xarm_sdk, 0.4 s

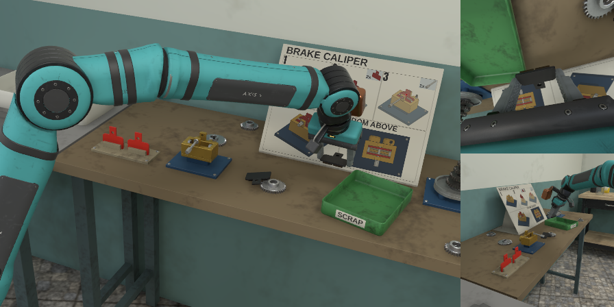R 457 -767 94, 42 -17 -89, 39 92 0, 61. Camera -722 -552 699, 89 2 -46, 5 -100 5
arm.set_servo_cartesian([457.3, -766.8, 94.0, 179.7, 27.2, 157.0])
arm.set_gripper_position(473)

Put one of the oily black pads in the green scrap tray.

arm.set_servo_cartesian([421.0, -853.7, 78.9, 179.6, 26.9, 148.1])
arm.set_gripper_position(397)
